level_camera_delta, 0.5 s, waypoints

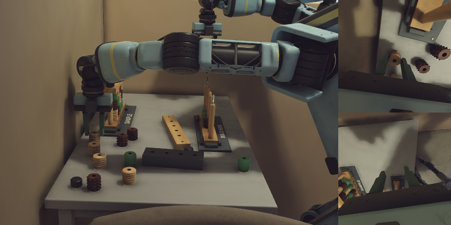R 153 282 1638, -1 100 0, 99 1 14, 50. L -221 464 1202, 0 100 0, 100 0 -1, 35. Base. Camera 504, 1 31 95, 100 -3 0

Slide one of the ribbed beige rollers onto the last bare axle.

L506472501500500500488 B500500500
